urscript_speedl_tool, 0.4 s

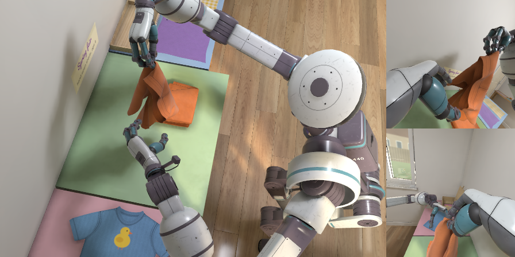R -72 1109 928, 26 87 -41, -48 -25 -84, 0, tips 22 54 150, 31 70 154, 6 68 152. L -71 1300 776, 22 43 87, 92 20 -34, 79, tips 21 -8 153, 30 -108 155, 5 -108 154. Base. Camera 2389, 5 85 52, 100 -6 0

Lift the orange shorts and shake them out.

speedl(in_tool([0.000, 0.000, 0.000, 0.00, 0.00, 0.00]), a=5) # right
rq_move(255) # right
set_thumb([0.000, 0.000, 0.000]) # right
set_index([0.000, 0.000, 0.000]) # right
set_middle([0.000, 0.000, 0.000]) # right
speedl(in_tool([0.020, 0.010, 0.053, -0.01, 0.03, 0.11]), a=5) # left
rq_move(87) # left
set_thumb([0.000, -0.003, 0.000]) # left
set_index([0.000, 0.000, 0.000]) # left
set_middle([0.000, 0.000, 0.000]) # left
set_base([0.000, 0.000, 0.000])
